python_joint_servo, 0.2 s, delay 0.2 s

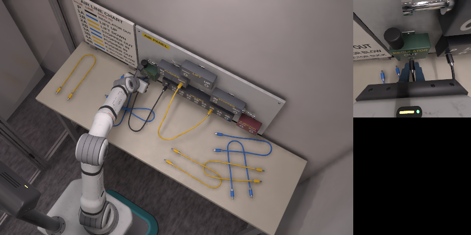R joints -19 19 103 -32 22 44, 678 165 978, 65 1 -76, 2 -100 0, 13. Torso joints 371. Base. Camera 12 -357 2536, 35 17 -92, 53 -85 4
arm.servo_j([-0.332, 0.331, 1.791, -0.563, 0.392, 0.770])
arm.gripper.move(0.013)
torso.move(0.371)
base.move(0.000, 0.000, 0.000)

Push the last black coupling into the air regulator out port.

arm.servo_j([-0.323, 0.362, 1.750, -0.538, 0.393, 0.738])
arm.gripper.move(0.000)
